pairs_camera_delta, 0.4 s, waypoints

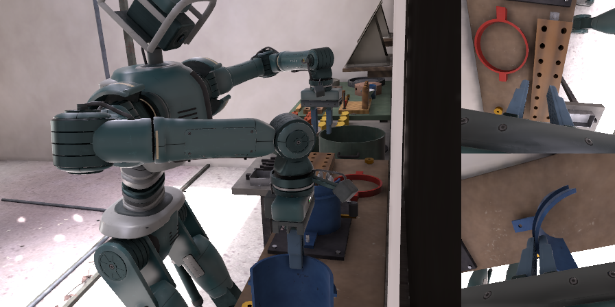R 108 172 752, 9 95 30, -31 31 -90, 6. L 273 -72 1374, 8 95 31, -89 -7 44, 30. Base. Camera 540, -8 -95 -30

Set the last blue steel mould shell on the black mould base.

R: position x=+21 y=-124 z=+80 rotation rx=-0.1 ry=+0.1 rz=-0.2 grip=-6 | L: position x=+0 y=+0 z=+1 rotation rx=-0.1 ry=+0.0 rz=+0.0
